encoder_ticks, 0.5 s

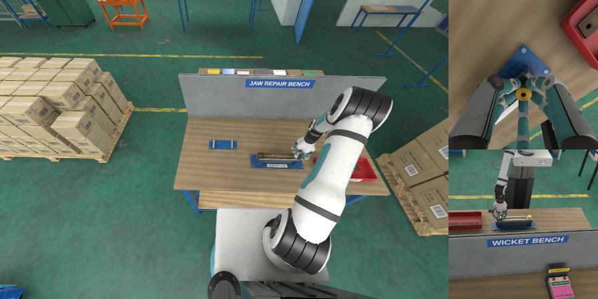R joints 28 52 94 0 34 164, 560 -260 96, 0 0 -100, -98 20 0, 25, tips 0 -21 147, 19 -6 147, 11 17 147, -12 17 147, -18 -6 147. Torso joints 869. Base. Camera 14 187 944, 56 1 -83, 3 -100 0
2363,2643,3112,2052,2437,3911,25,0,-21,147,19,-6,147,11,17,147,-12,17,147,-18,-6,147,869,0,0,2048

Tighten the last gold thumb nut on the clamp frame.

2361,2643,3111,2048,2440,3446,34,0,-25,146,24,-8,146,15,21,146,-15,21,147,-23,-8,146,869,0,0,2048
